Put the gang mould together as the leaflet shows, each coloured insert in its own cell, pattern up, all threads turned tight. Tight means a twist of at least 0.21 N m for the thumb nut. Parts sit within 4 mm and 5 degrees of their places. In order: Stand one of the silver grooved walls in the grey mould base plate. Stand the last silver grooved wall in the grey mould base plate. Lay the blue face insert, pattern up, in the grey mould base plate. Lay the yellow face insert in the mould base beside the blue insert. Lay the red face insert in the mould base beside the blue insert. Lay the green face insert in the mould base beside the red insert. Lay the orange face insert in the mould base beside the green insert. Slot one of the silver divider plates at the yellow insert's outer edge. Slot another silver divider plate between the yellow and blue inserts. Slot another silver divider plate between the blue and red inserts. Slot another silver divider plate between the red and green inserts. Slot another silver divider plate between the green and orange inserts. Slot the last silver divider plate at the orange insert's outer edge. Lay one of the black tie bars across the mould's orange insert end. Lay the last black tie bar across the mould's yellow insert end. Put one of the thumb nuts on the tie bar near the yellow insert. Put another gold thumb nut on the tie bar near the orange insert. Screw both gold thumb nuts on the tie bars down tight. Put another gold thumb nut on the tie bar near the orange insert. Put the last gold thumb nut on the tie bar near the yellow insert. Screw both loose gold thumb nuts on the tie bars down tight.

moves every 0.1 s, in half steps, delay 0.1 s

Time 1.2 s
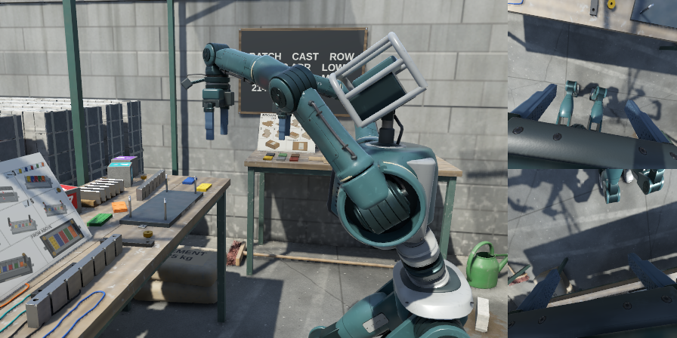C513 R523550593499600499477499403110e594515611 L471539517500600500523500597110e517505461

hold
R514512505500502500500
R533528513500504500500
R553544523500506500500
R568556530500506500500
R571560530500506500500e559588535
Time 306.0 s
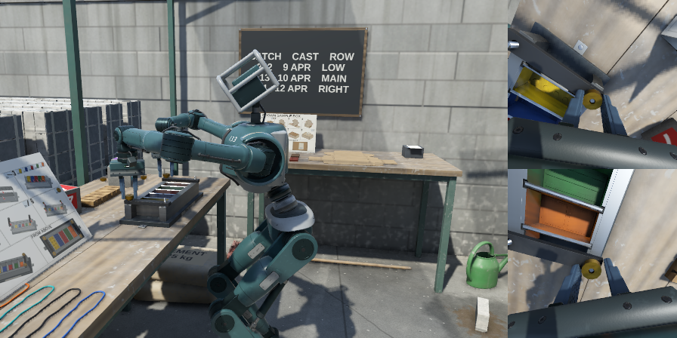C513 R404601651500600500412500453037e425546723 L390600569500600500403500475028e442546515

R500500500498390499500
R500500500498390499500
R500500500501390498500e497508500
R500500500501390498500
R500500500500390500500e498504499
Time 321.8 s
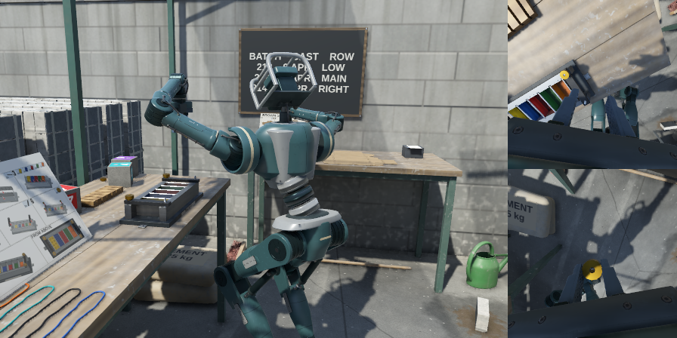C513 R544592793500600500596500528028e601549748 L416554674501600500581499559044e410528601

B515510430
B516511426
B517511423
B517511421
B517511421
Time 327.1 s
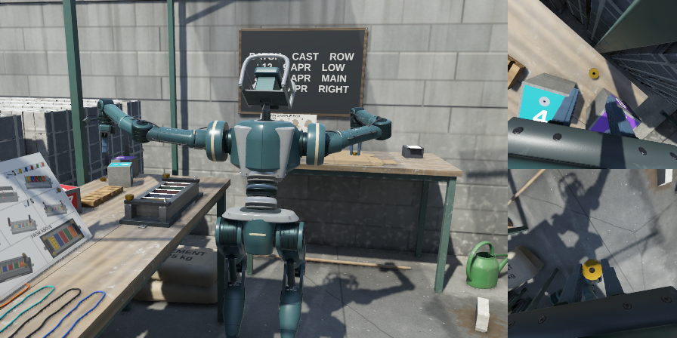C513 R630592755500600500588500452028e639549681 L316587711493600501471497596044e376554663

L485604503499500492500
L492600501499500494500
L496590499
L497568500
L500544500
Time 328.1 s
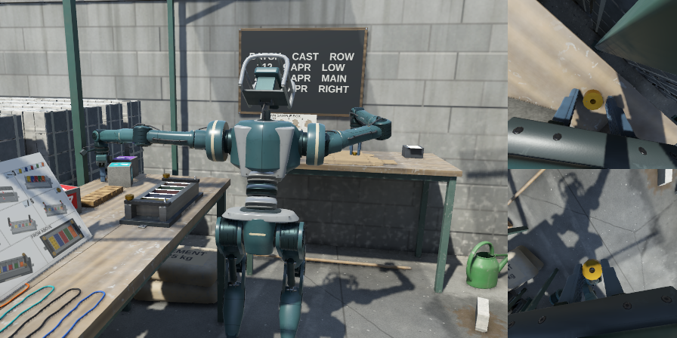C513 R630592755500600500588500452028e639549681 L313621711500600500470500595044e375560669

hold
hold
L500504500
L500508500
L500508500
L500506500
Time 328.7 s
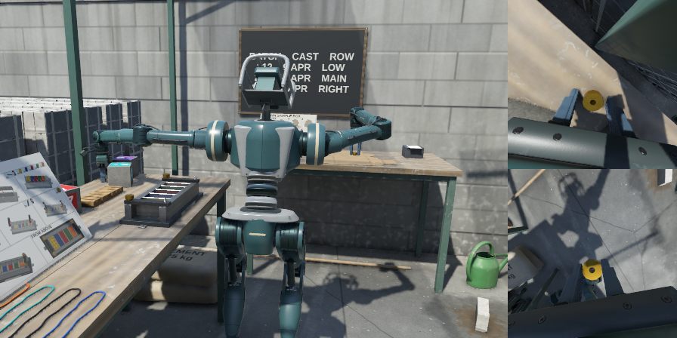C513 R630592755500600500588500452028e639549681 L313622711500600500470500595044e375560669

L500500500
hold
hold
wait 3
L500500500500500500460
L500500500500500500460
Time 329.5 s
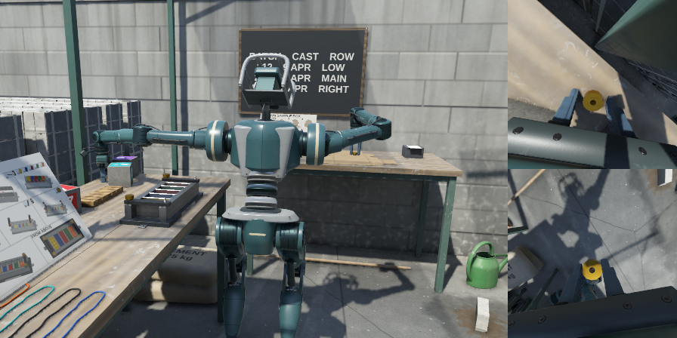C513 R630592755500600500588500452028e639549681 L313622711500600500470500595044e375560669

L500498500500500500460
L498498499500500500466
L498500499
hold
hold
hold
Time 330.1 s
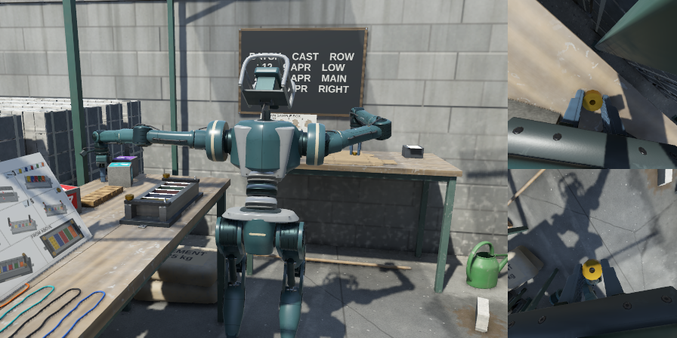C513 R630592755500600500588500452028e639549681 L313622711500600500470500595028e375560669

L500492500
L502470501
L500446500
L500428500
L500418500
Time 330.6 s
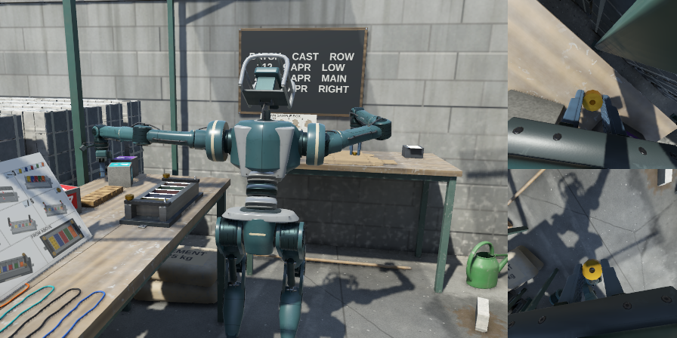C513 R630592755500600500588500452028e639549681 L313613711500600500470500595028e375559669

L503414500500500503500
L506416499
L511416499499500507500e503490490
L518418496501500511500
L526422492504502518500
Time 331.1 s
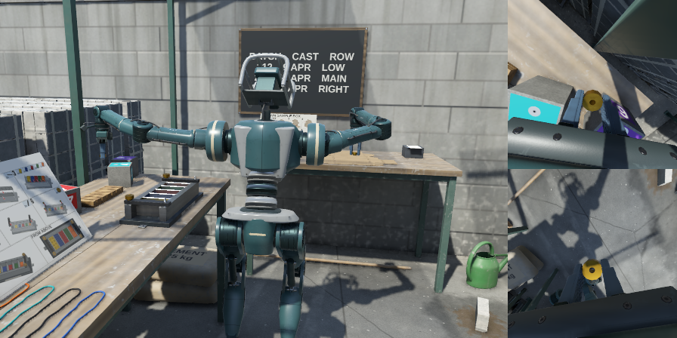C513 R630592755500600500588500452028e639549681 L315590711495600500470498595028e376555668

L532432492504502521500
L529448492504502518500e513468444
L519464495501502511500e513466464
L508484499e508478486
Le502498497
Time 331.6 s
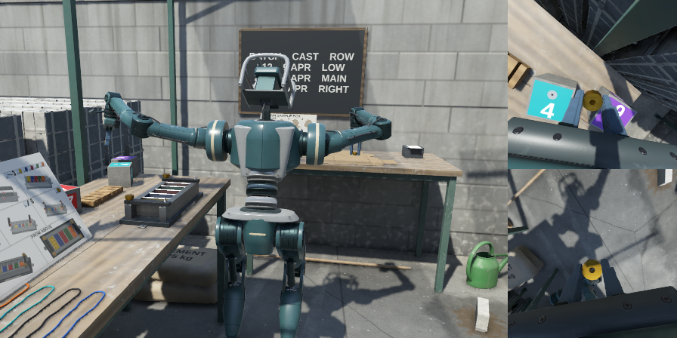C513 R630592755500600500588500452028e639549681 L322575709480598503472492596028e379548655

L500500500
hold
hold
L504504508
L513512525502504501500
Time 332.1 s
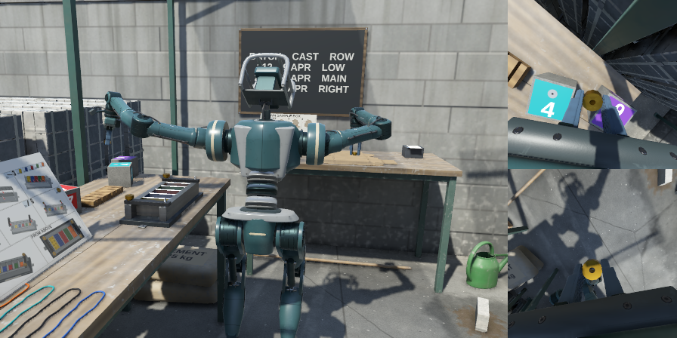C513 R630592755500600500588500452028e639549681 L322575709481598503472492596028e379547654

L527520546503512500500
L546526568501518498500e494522518
L567530593502522497500e490528533
L596532618505530496500e487534546
L622526630505538496500e488538561
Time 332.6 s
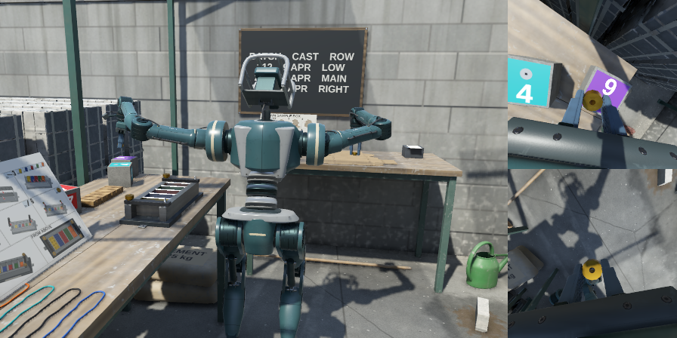C513 R630592755500600500588500452028e639549681 L334582727482598508487490599028e377551659

L642514630504540495500e491540577
L656500619505542494500e495538588
L670486607505546494500
L685472591503548492500
Re499500502 L697460572503552492500e522506606
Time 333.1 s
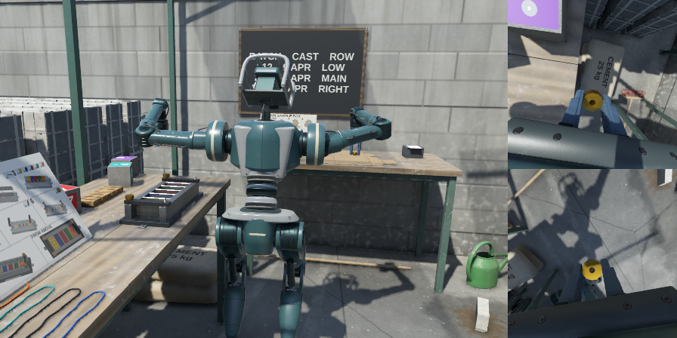C513 R630592755500600500588500452028e639549681 L377582760491598517527486595028e376561680

L704450550503554492500e531490600
L708442522502556491500e538472595
L709442492500556490500e542462586
L701444463500556490500e546450574
L690448437500558490500e544444557
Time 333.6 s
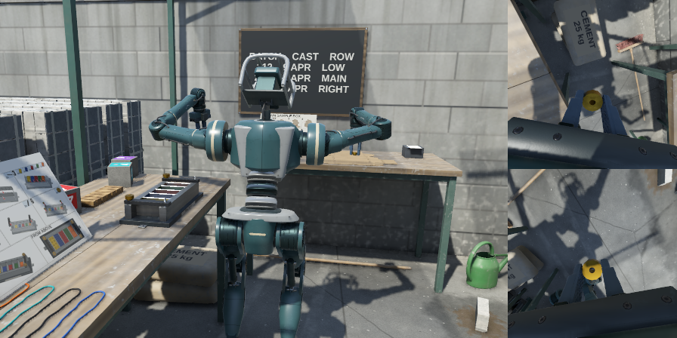C513 R630592755500600500588500452028e639549681 L432568767507598520569481570028e385557707

L669460419497554490500e544446547
L640474408496546492500e537450531
L606486413496538492500e528456516
L573494425496530492500e517472508
L543500447495520494500e509486505
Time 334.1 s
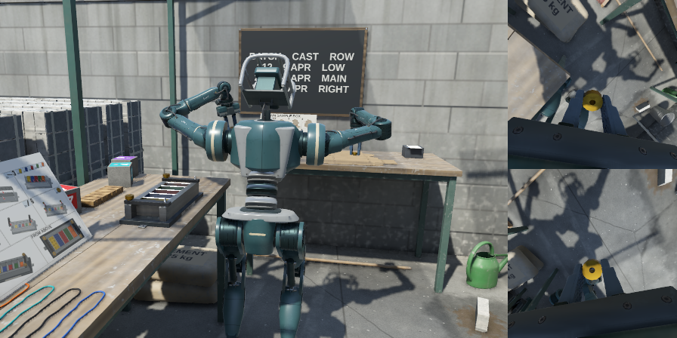C513 R630592755500600500588500452028e639549681 L471560745519597513591477534028e395543719

L522500472496510495500e504492501
hold
hold
L499500502500500500500
hold
hold
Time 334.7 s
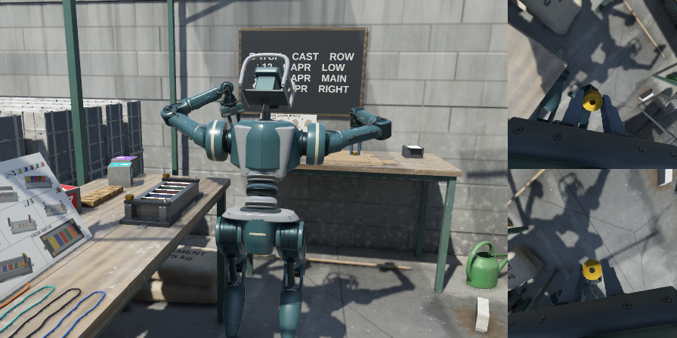C513 R630592755500600500588500452028e639549681 L475560739523597510593476528028e397541719

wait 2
B499500501
B495499508
B488497520
L498500499 B480495534
B473494546
B467492556
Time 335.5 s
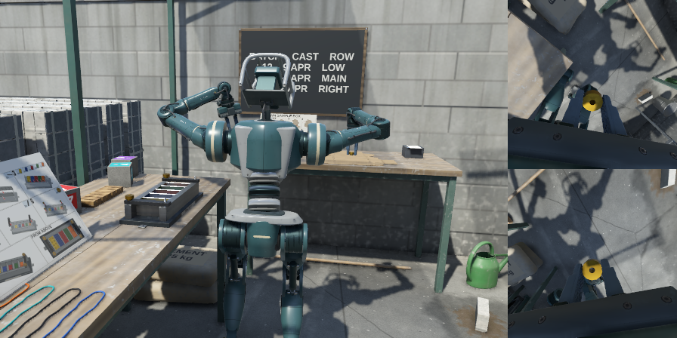C513 R625592757500600500590500457028e637549683 L471560733522597511591476533028e394541708

B462490565
B459489570
B457488573
B458488573
B459489572
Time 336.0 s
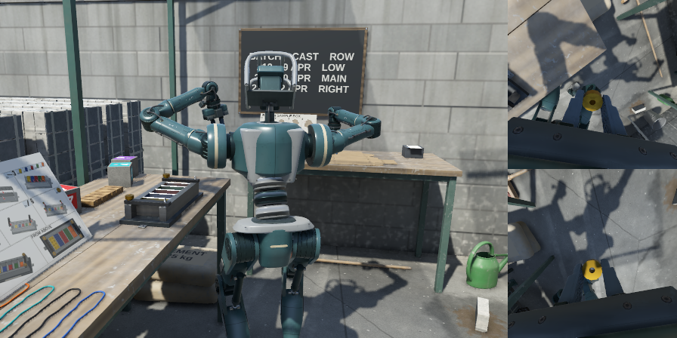C513 R596592761500600500599500483028e627549695 L454560696518597517579475557028e387541645

B461490567
B465491559
B471492550
L502500501 B478494538
B485496526
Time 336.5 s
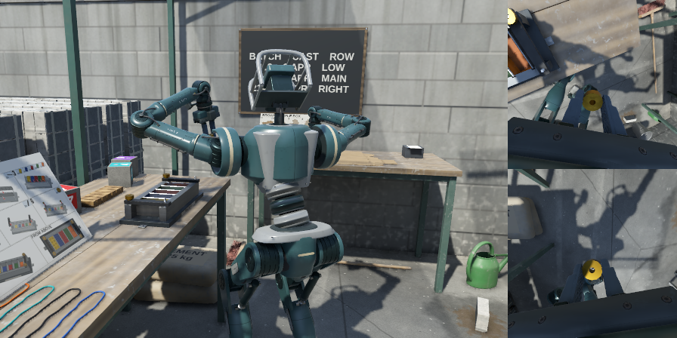C513 R574592759500600500600500505028e620549700 L450560665514597520565475572028e393541607

B493499513
B498502507
B497506514
B492511527
B486517541
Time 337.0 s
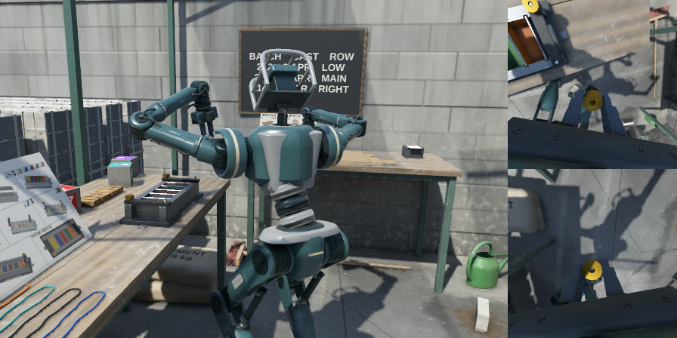C513 R566592758500600500599500511028e615549702 L448560656513597521560476576028e395541594

B483521552
B480524561
B478526567
B476528572
B476529574
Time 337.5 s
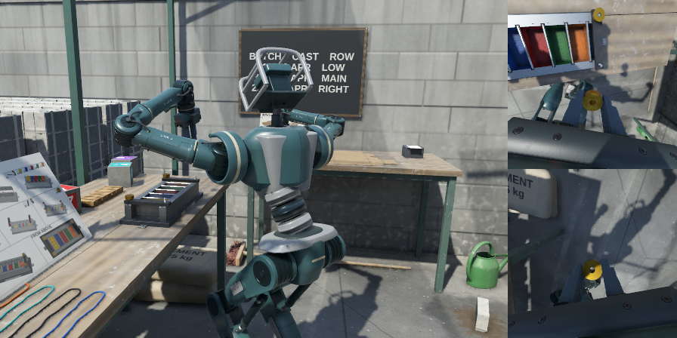C513 R528592749500600500595500531028e588549704 L434560625508597523543476587028e395541554

B476529574
B477527571
B478525565
B481522557
B485519548
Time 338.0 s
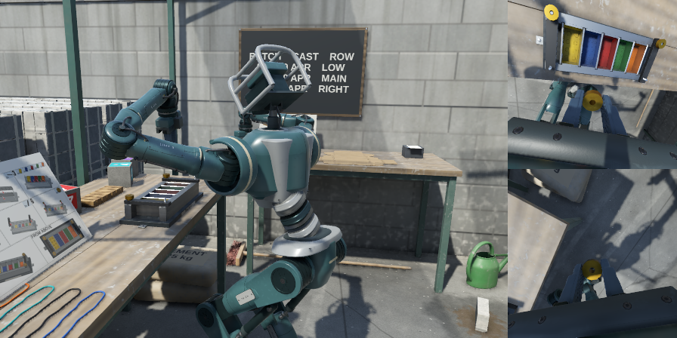C513 R482592725500600500583500556028e552549698 L425560580502597525518475595028e407541501

B489514537
B493509524
B497504510
hold
hold
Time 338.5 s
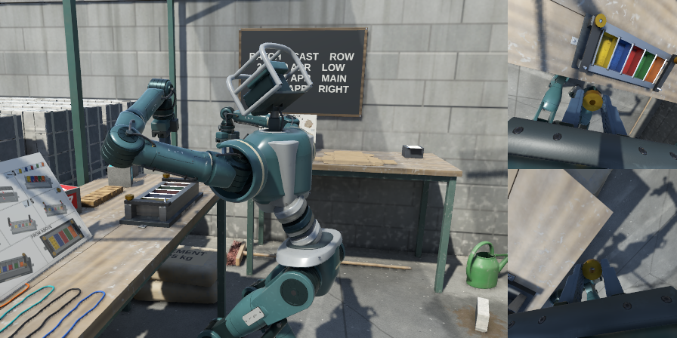C513 R465592710500600500575500566028e537549693 L425560560499597525506475597028e417541479

hold
hold
R473498486502500501500 L498504499498482499500
R445498473505498504500 L497508500497462500500
R423496458506498505500 L494514501497444500500
